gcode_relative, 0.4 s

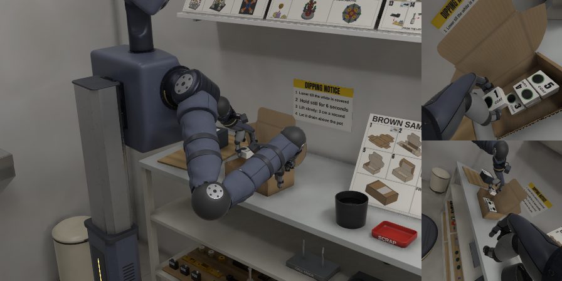R 292 -321 162, 9 11 -99, 57 81 14, 12, tips 16 28 125, 15 66 125, 7 44 74, -10 40 66, -21 39 60. L 470 24 104, 0 0 -100, -100 -4 0, 39, tips 15 -18 124, 24 -72 125, 6 -72 125, -10 -42 56, -22 -42 51. Base. Camera -806 -1396 878, 58 73 -36, 77 -63 -4

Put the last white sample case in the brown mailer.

T1 G91 G1 X0.0 Y0.0 Z0.0 A0.0 B0.0 C0.0 S12.9
T2 G91 G1 X2.2 Y-12.1 Z-52.1 A0.2 B0.2 C-0.5 S24.1
